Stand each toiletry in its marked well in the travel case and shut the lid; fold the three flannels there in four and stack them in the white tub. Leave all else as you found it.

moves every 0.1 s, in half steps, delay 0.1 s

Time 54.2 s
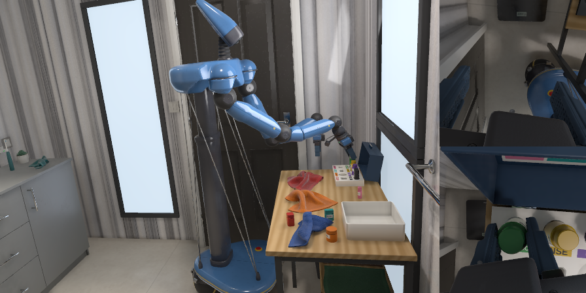C515 R670657721542591500501500400031e569606698 L644672804500600500467500406094e569634787

R497524499
R497526499
R497524499
R498518501
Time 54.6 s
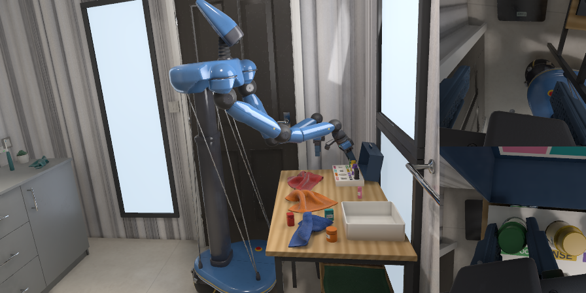C515 R670663721542591500501500400031e569606698 L644672804500600500467500406094e569634787

R500512500
R500504500
R500500500
hold
hold
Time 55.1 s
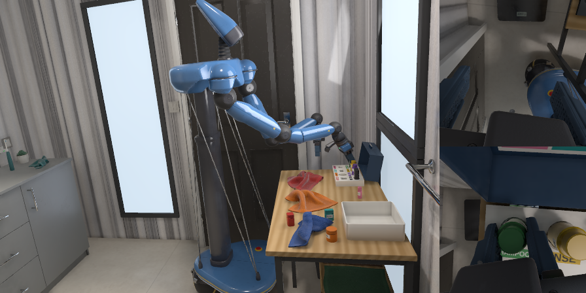C515 R670665721542591500501500400031e569606698 L644672804500600500467500406094e569634787

hold
hold
R498498501
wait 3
R500500500500500500511
hold
hold
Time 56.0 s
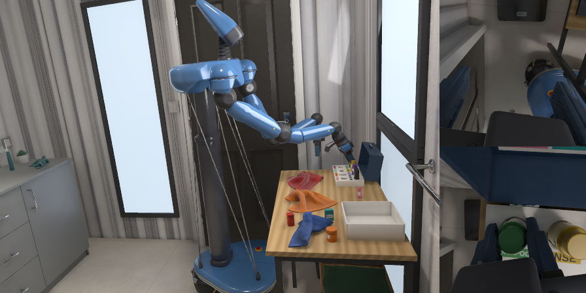C515 R670665721542591500501500400031e569606698 L644672804500600500467500406094e569634787

hold
hold
hold
R498484501
R496468500
